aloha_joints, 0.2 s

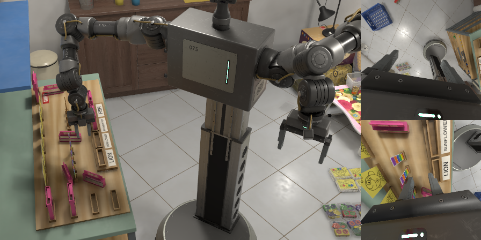R joints 63 81 -100 116 -58 -19 75, 299 -502 155, -1 -1 -100, -71 71 0, 38. L joints -14 138 21 114 -68 42 138, 409 433 572, 0 0 -100, 0 -100 0, 110. Torso joints 924. Base. Camera 1414 578 1439, -69 -37 -62, -49 87 2
[-0.238, 2.410, 0.372, 1.998, -1.179, 0.727, 2.416, 1.00, 1.096, 1.410, -1.741, 2.020, -1.016, -0.334, 1.311, 0.34, 0.924, 0.000, 0.000, 0.000]

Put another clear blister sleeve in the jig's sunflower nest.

[-0.239, 2.409, 0.370, 1.998, -1.178, 0.725, 2.416, 1.00, 1.191, 1.271, -1.775, 1.951, -1.080, -0.309, 1.405, 0.34, 0.925, 0.000, 0.000, 0.000]
